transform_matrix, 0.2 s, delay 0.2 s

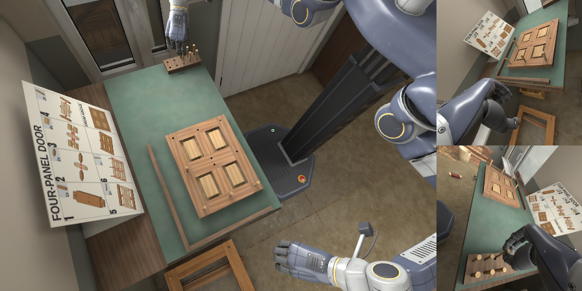R 436 -415 116, 0 0 -100, 50 87 0, 0, tips 15 39 124, 24 56 126, 6 52 125, -10 41 61, -22 40 56. L 434 383 143, 0 0 -100, -71 70 0, 45, tips 14 -17 125, 21 -78 126, 4 -77 126, -13 -78 122, -28 -80 109. Base. Camera 657 256 825, -23 -32 -92, -90 42 8
right matrix: -0.868 0.497 -0.002 0.436 0.497 0.868 0.001 -0.415 0.002 0.000 -1.000 0.116; gripper: 0.000; thumb: 0.015 0.039 0.124; index: 0.024 0.056 0.126; middle: 0.006 0.052 0.125; ring: -0.010 0.041 0.061; little: -0.022 0.040 0.056
left matrix: -0.701 -0.713 0.001 0.434 -0.713 0.701 0.003 0.383 -0.003 0.001 -1.000 0.143; gripper: 0.045; thumb: 0.014 -0.017 0.125; index: 0.021 -0.078 0.126; middle: 0.004 -0.077 0.126; ring: -0.013 -0.078 0.122; little: -0.028 -0.080 0.109
base: 0.000 0.000 0.000

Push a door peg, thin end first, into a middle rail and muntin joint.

right matrix: -0.833 0.554 -0.004 0.450 0.554 0.833 -0.001 -0.331 0.003 -0.003 -1.000 0.141; thumb: 0.016 0.043 0.123; index: 0.023 0.053 0.125; middle: 0.006 0.050 0.124; little: -0.021 0.040 0.056
left matrix: -0.701 -0.713 0.001 0.434 -0.713 0.701 0.002 0.384 -0.003 0.001 -1.000 0.143; ring: -0.013 -0.079 0.122; little: -0.028 -0.079 0.109
